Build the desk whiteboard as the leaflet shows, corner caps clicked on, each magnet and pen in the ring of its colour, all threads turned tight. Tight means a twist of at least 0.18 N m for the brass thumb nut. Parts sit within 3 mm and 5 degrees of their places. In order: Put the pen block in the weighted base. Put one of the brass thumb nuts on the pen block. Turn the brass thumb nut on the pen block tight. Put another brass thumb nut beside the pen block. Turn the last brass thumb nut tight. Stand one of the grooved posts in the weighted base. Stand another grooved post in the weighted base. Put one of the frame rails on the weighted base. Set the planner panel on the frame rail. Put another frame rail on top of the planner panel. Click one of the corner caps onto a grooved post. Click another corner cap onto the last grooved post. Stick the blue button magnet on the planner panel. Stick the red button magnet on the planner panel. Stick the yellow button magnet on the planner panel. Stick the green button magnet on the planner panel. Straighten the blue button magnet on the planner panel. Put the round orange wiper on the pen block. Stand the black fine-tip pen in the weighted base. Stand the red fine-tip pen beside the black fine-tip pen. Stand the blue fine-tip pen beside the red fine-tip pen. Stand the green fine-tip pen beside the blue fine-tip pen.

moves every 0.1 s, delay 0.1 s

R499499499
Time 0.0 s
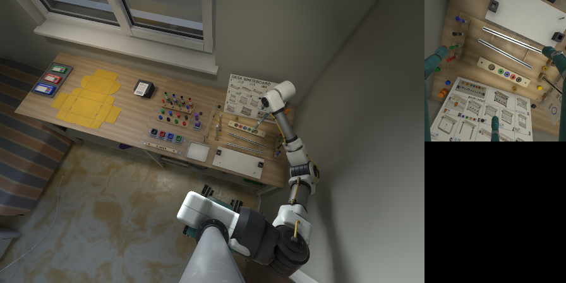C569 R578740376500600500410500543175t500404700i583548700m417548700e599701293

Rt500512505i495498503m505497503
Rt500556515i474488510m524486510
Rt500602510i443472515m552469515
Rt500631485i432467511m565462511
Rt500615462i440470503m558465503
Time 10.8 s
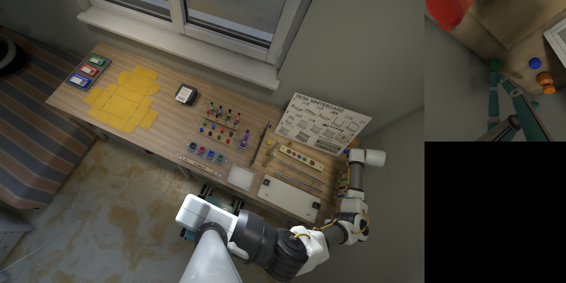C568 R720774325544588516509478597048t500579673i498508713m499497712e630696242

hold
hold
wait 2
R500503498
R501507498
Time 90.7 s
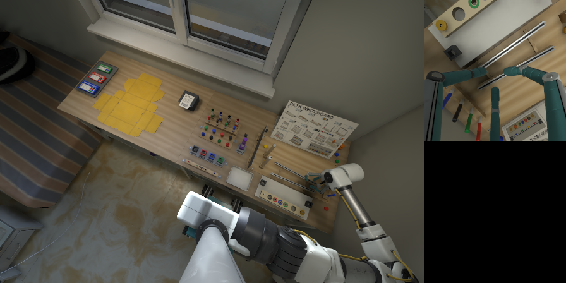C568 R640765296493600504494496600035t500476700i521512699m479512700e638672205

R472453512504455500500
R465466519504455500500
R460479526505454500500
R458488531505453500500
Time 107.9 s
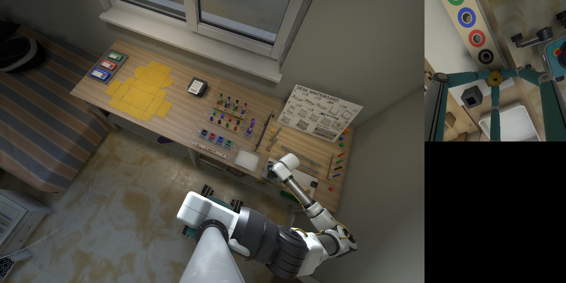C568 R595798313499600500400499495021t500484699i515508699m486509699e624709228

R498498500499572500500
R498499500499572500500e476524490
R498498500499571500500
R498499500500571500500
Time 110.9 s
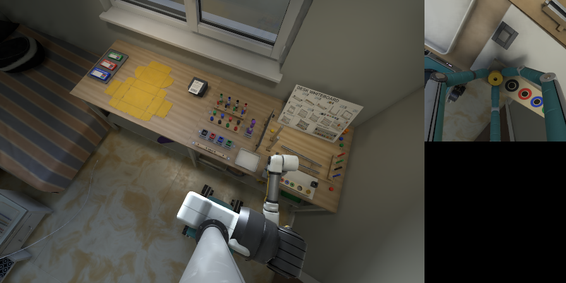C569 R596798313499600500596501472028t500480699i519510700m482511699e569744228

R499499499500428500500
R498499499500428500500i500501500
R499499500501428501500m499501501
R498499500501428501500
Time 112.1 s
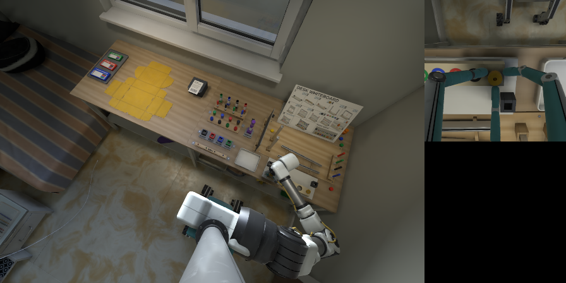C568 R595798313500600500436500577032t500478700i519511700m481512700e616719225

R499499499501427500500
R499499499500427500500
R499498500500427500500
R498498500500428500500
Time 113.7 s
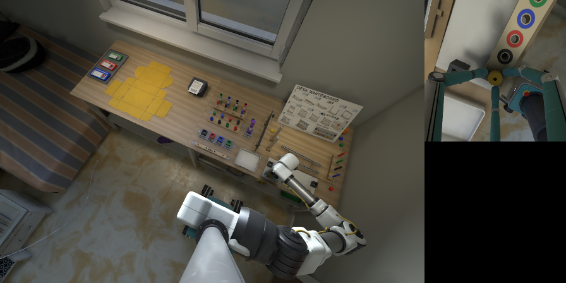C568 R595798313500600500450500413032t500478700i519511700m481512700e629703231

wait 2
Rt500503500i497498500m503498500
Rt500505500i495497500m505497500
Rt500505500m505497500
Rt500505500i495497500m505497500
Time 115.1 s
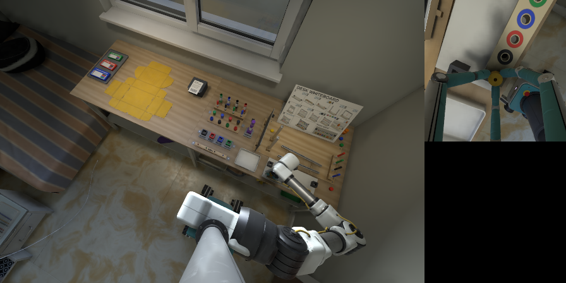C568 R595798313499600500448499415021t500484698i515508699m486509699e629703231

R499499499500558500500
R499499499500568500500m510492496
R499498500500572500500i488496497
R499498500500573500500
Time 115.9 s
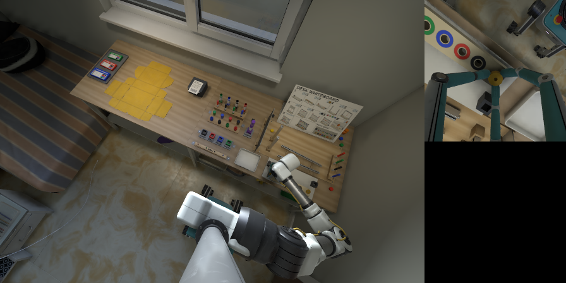C568 R595798313499600500414499551021t500483699i515508700m485509699e618716225

R499499500499573499500t500508498i486494495m511492496
R499499500500573500500t500510497i485493494m512491495
R499498500500573500500t500509498i487494495m511492496
R499498500500573500500t500510497i485494495m512492495
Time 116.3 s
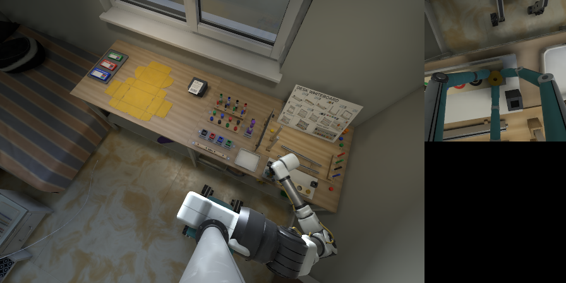C568 R595798313499600500473500596021t500483699i515508699m486508699e611723224

R499499500499573499500t500509498i487495496m511493496
R499499500499573499500t500508498i489496497m510494497
R499499499499573499500t500509497i489495496
R499499499500573500500t500510497i488495496m511494496
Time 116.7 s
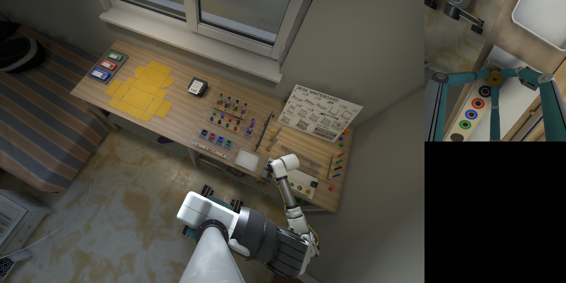C568 R595798314499600500555500583021t500483699i514508699m485508699e598732222

R499499499500573500500
R499499499499573499500m512493496
R499499499499573499500
R499499499499573499500
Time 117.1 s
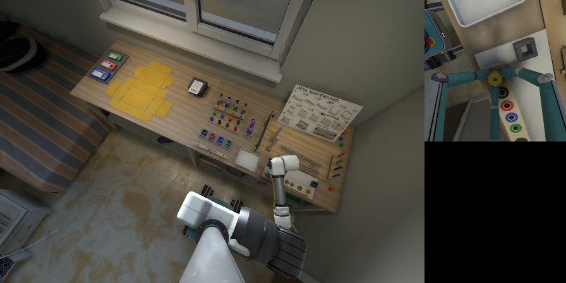C568 R595798314499600501599501512021t500483699i514508699m485508699e580741225

R499499499499569500500e446511521
R499499499499549500500
R499499499499526499500
Ri487494495m512492495
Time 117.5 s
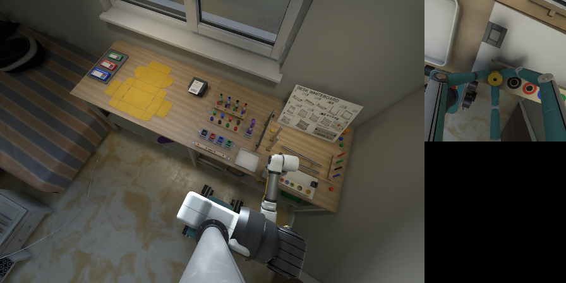C568 R596798313498600500578502438021t500483699i515508699m485509700e561745231

Rt500508498i489495496m510494496
hold
Rt500507498i491496497m508495497
R499499499500499500500t500503499i497499499m503498499
R499499499500497500500t500499500i501500500m499500500
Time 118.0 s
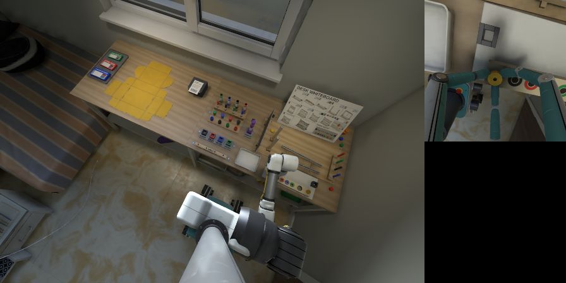C569 R596798313500600500573500432021t500483699i515508699m485508699e560746232

R499499499500488500500t500499500i501501500m499501500
R499499500500476500500t500498500i501501500m498501500
R499498500501458500500t500498500i502501500m498502500
R499498500501442500500t500497500i502501500m497502500e550490481
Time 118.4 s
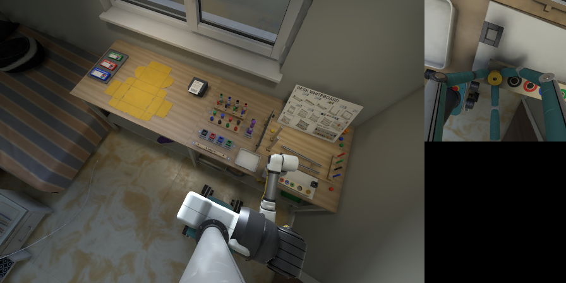C569 R596798313500600500581500441025t500481699i516509699m484509699e563745231

R499498500501432500500t500499500i502502500
R499499499500428500500t500499500
R499499500500428501500i501501500
R499499499500427501500
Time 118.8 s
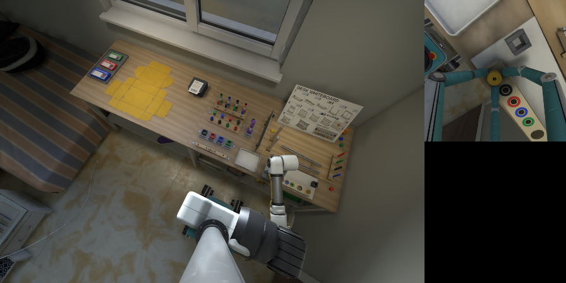C568 R596798313500600500599500510031t500478699i519511699m481511700e580741225

R499499500501427501500
R498499499501427501500
R498499500501427500500
R499498500500427500500
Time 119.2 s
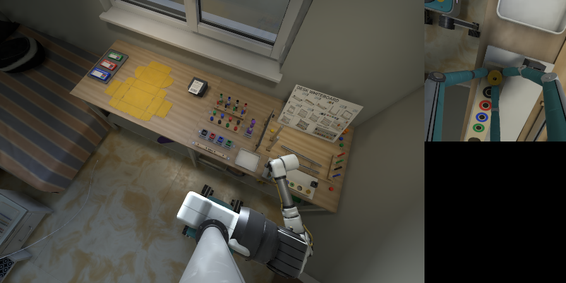C568 R596798313500600500557500582031t500478699i519511699m481511700e597733222

R499499500500427500500
R499498499500427501500
R499499499500427501500
R499498499500427500500
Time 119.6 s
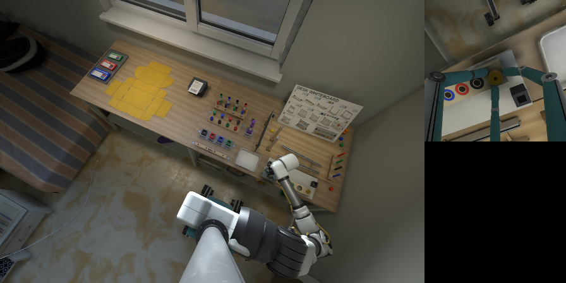C568 R595798313500600500464500593031t500478699i519511699m481511700e614721224

R499499500501427500500
R498499500501427500500
R499499499500427500500
R498499499500427500500
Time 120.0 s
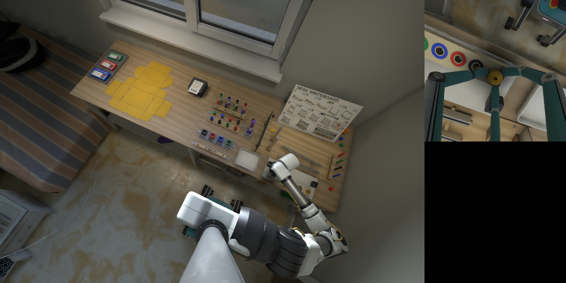C568 R595798313500600500406499533031t500478699i519511699m481511700e622712227

R499498500500427500500
R499499500500427500500
R499498500501427500500
R499499499501431500500
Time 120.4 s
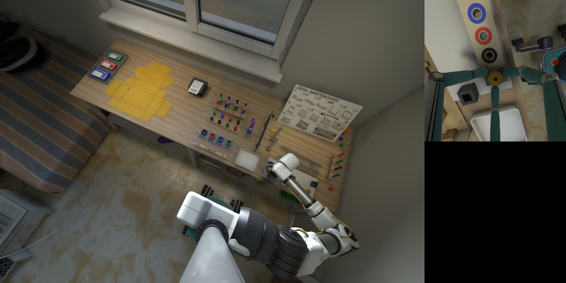C568 R595798313500600500409500460031t500478699i519511699m481511700e626707229

R499498499500451500500
R499499500500474500500
hold
hold
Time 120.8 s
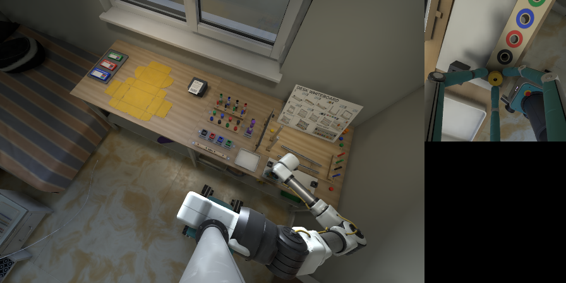C568 R595798313500600500450500413031t500478699i519511699m481511700e629702232

hold
Rt500503500i498499500m503499500
Rt500505500i496498500m504498500
Ri496498500m504498500
Rt500505500i496498500m504497500
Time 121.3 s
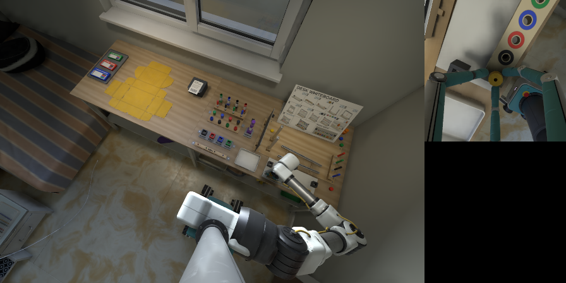C568 R595798313499600500452500412027t500481699i518510699m483510700e630702232

Rt500505500i496498500m500499500
Rt500501499i498499499m502499499
Rt500505498i493496497m508495497
R498499499t500508497i489494496m513493496
R498498499500502500500
R498498499500511500500
R499498499500524500500m510495497
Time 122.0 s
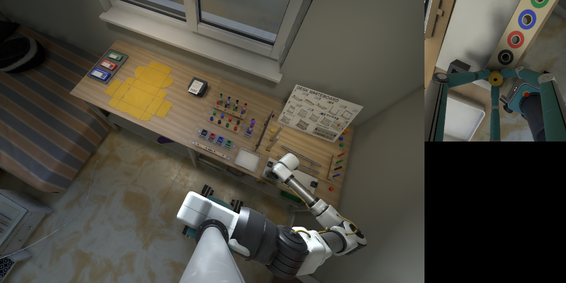C568 R595798313499600500450500413021t500484699i515508699m485508700e629702231

R499499500500543500500m510494496
R499499500500558500500
R499499500500568500500
R499498499499572500500
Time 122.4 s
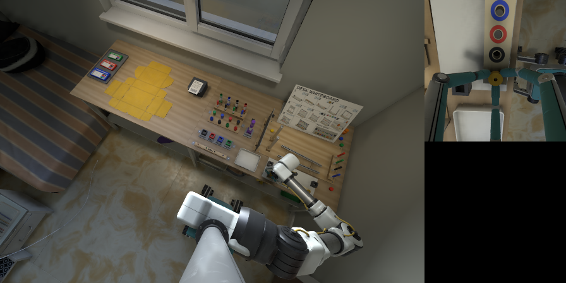C568 R595798313499600500414499448021t500484699i515508699m486509699e628705230

R499498500499573500500
R499499500499573500500
R499499500500573500500
R499499500500574500500e478524489
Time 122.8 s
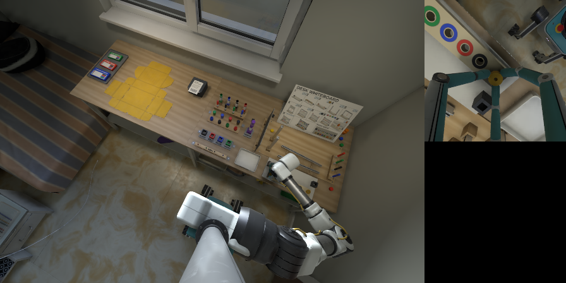C568 R595798313499600500405499531021t500484699i516508699m486509699e623711227

R499498500500574500500i488497496m508492497
R498499500499574500500
R499499500499573499500t500509497i486496495m509492496
R499499500499573499500t500510497i485495495m512491496
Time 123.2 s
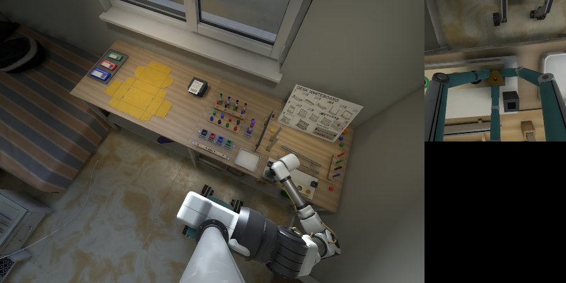C568 R595798313499600500462499593021t500484699i515508699m485508699e615720224

R499498500499573499500t500512496i484494495m513491495
R499498500500573500500t500510497i486495496m512492496
R499499500500573500500t500509497i488496496m510493496
R500499500500573499500i489496496
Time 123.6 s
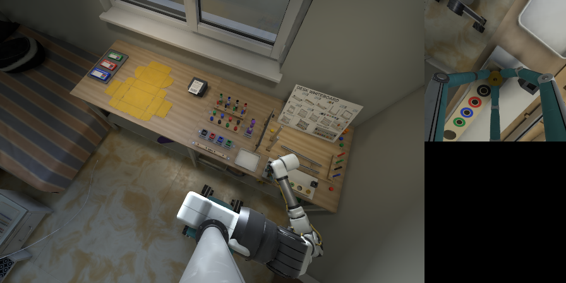C568 R595798313499600500555500584021t500484699i515508699m485508699e599732222

R500499500499574499500t500508498m509494497
R500499500499574499500t500509497m510494496
R499499499499573500500t500510497i487496496m511493496
R499499499499573500500t500509497i490497497m509494497
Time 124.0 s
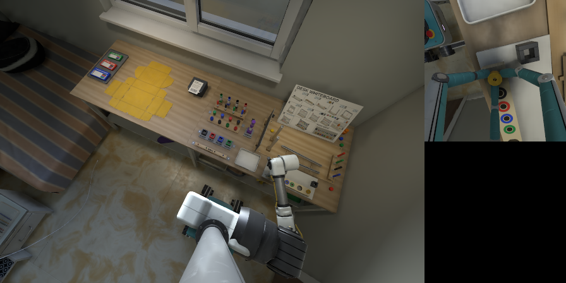C568 R595798314499600500597501522021t500483699i514507699m485508699e586739224

R499499499499573499500t500509497m510494496
R499499499499569499500m509494497
R499499499499549499500e462506514
R499499499500526499500
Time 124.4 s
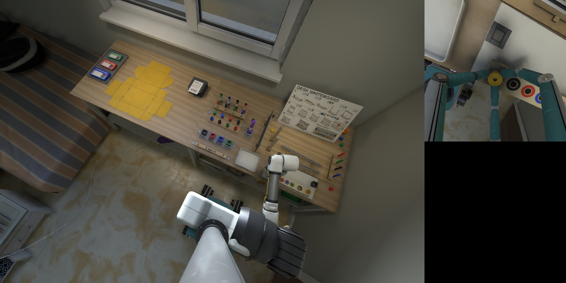C568 R596798313499600500582501443021t500483699i514508699m485508699e565745230

hold
Ri489495496m510494496
Rt500510497i488495496m512493496
Rt500508498i490496497m510494497
Rt500503499i497499499m503498499
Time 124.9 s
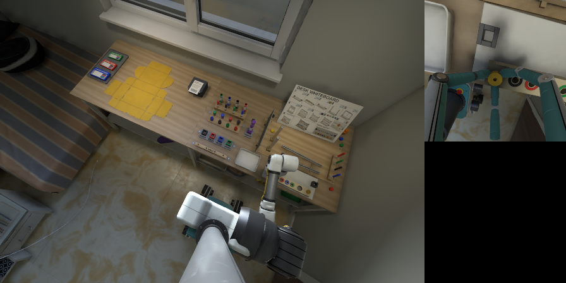C569 R596799313499600501573501432021t500483699i515508699m485508699e561746231

R499499499500497500500t500499500i501500500m499500500
R499499499500488500500t500499500i501501500m499501500
R499499499500476500500t500498500i501502500m498501500
R499498500500458500500t500498500i502502500m498502500
R499498500500442500500t500497500i503501500m497502500e550489483
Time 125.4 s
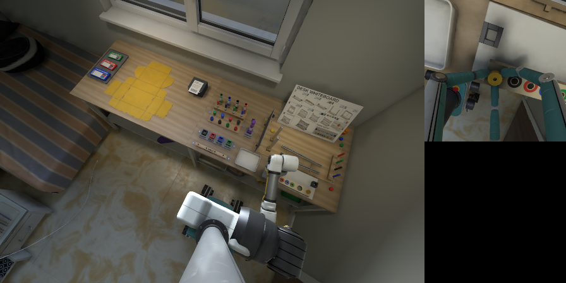C569 R596799313499600500580501441025t500481699i516509699m483509699e563745230

R499498500500431500500i502501500
R499499499501428500500t500499500
R499499499501427501500i501501500
R499499500501427501500
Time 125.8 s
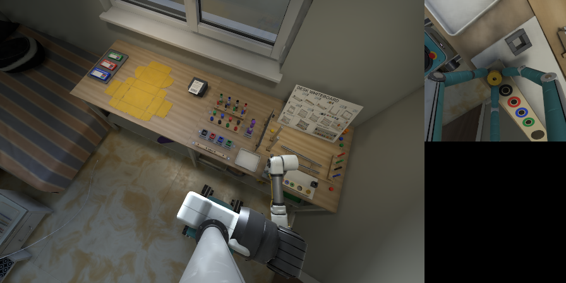C568 R596799313500600500599500510031t500478699i519510699m481510700e581741224

R498499500500427501500m500501500
R498499500500427500500t500499500
R498499499500427500500
R499498499501427500500
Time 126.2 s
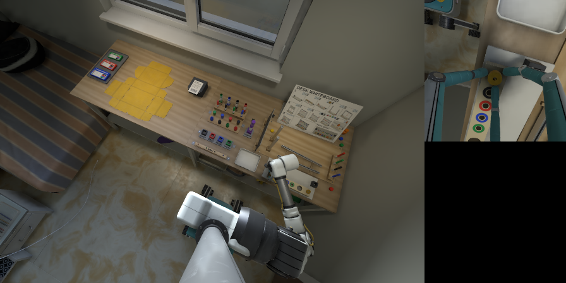C568 R596799313500600500548500588032t500478699i520511699m481511700e602730222

R499498500501427501500
R499499500500427501500
R499499500500427500500
R499499500500427500500
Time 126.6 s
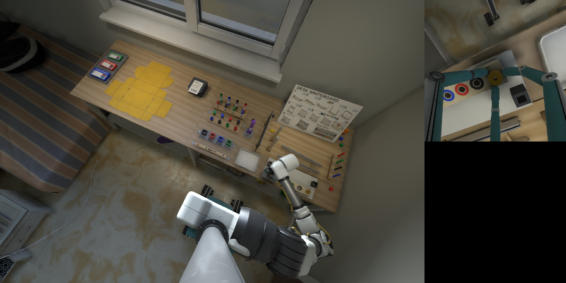C568 R595799313500600500474500597032t500477699i520511699m481511700e612723223

R499498499500427500500
R499498499500426500500
R499499499501426500500
R499499500501426501500
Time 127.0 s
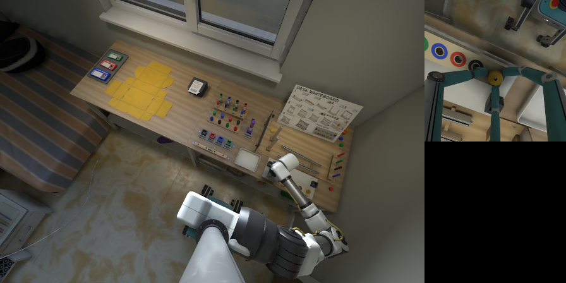C568 R595799313500600500410500543032t500477699i520511699m481511700e621714226

R499499500500427500500
R499498500500427500500
R498499500500427500500
R499499499500431500500
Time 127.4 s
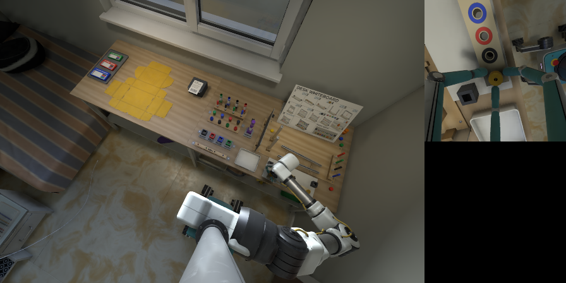C568 R595799313500600500409500459032t500477699i520511699m481511700e627707230

R499499499500451500500
R499498499501474500500
hold
R499499499500498500500
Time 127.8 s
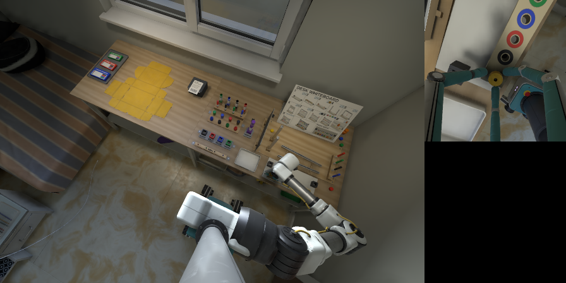C568 R595799313499600500452500412032t500477699i520511699m481511700e630702231

hold
hold
Rt500502500i498499500m502498500
Rt500505500i496498500m504497500
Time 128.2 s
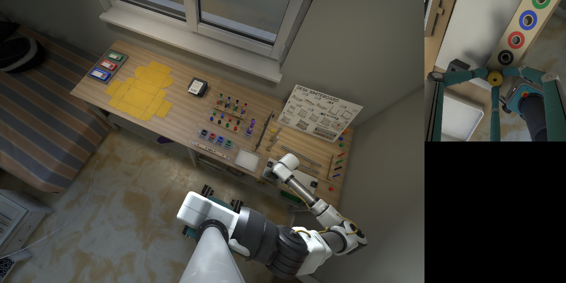C568 R595799313499600500453500412032t500477699i520511699m481511700e630702232

Ri496498500m504497500
Rt500505500i496498500m505498500
Rt500505500i496498500m501500500
Rt500499500i499500500
Rt500504499i494497498m507496498
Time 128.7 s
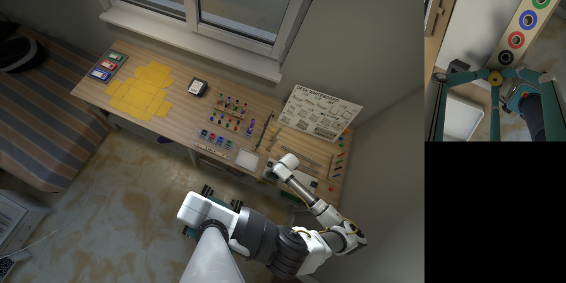C568 R595799313499600500453500412023t500482700i515509700m484509700e630702232

Rt500508497i489494496m513492495
R499499500500502500500
R499498500500511500500m511493496
R499498500500524500500
R499498500500543500500m510492496
R499499500500558500500
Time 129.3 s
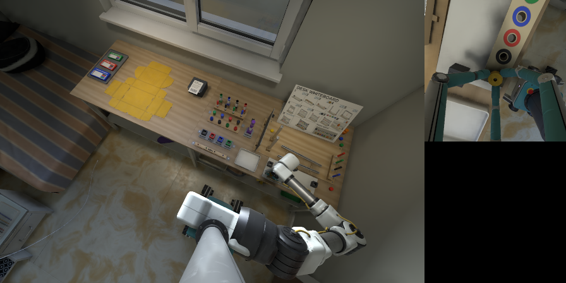C568 R595799313499600500433499426022t500483699i515507699m485510700e629704231

R499499500500568500500
R499499500500572500500
R499498500499574500500i488497496
R499498500499574500500
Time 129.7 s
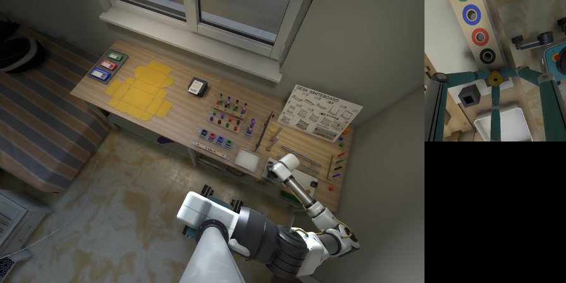C568 R595799313499600500401499487021t500483699i516507699m485509699e626708229

R499498500499574500500e481523490
R499499500499573499500
R499499500500573499500i487495496m509491496
R499499500500573499500
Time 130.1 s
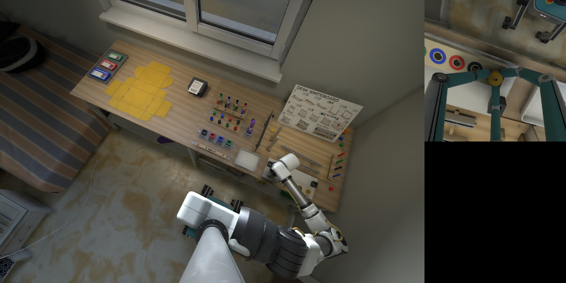C568 R595799313499600500426499567021t500483699i515508699m486509699e619715226

R499498500500574500500i488496496m508491497
R499498500499574500500
R499499500499574500500
R499499500499573500500
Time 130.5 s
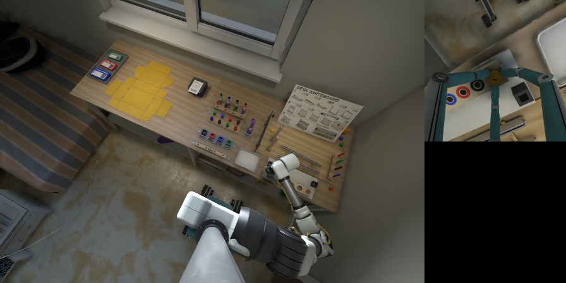C568 R595799313499600500515500599021t500483699i515508699m485508699e607726223

R499499499500573499500
R499499499500573499500
R499499499499573499500m509494497
R499499499499573500500
